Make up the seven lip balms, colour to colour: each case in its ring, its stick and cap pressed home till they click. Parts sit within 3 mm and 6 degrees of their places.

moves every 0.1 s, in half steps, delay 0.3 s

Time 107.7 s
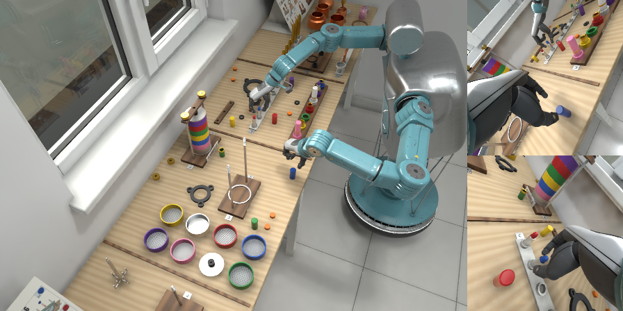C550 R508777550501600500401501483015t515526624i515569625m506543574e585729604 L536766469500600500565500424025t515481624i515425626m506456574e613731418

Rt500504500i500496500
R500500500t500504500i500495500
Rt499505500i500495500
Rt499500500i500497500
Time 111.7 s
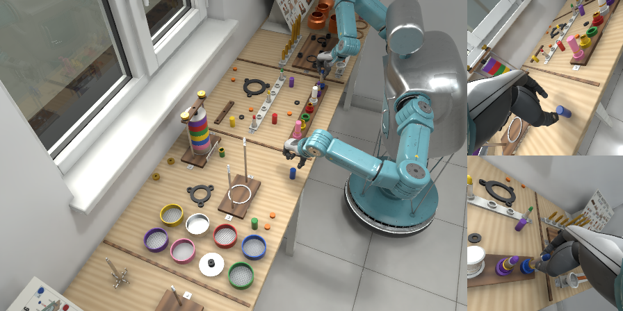C550 R581768593500600500450500586003t516535624i516560625m507545562e605694638 L536766469500600500564500424025t515481624i515425626m506456574e613730418

hold
R500512500t503527489i505474489m500500502
R500524500t506541476i509461476
R500526500t507546470i510456469m500500501
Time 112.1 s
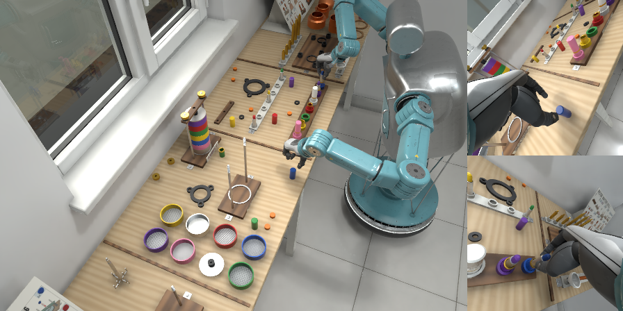C550 R581769593500600500449500586003t516535624i516560625m507545562e604695638 L536766469500600500565500424025t515481624i515425626m506456574e613730418

R500520500t507546469i511455468
R500520500t507545470m500500499
R501524502t507544471i511453467
R499528503i511453468
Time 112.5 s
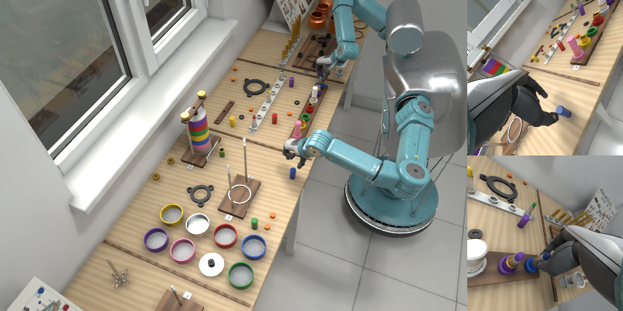C550 R581773593500600500450500586000t516537623i516560625m507545564e602697637 L536766469500600500565500424025t515481624i515425626m506456574e613730418

R499532503
hold
hold
R502514504t507535481i508462480 L497526504t500497500i500504500
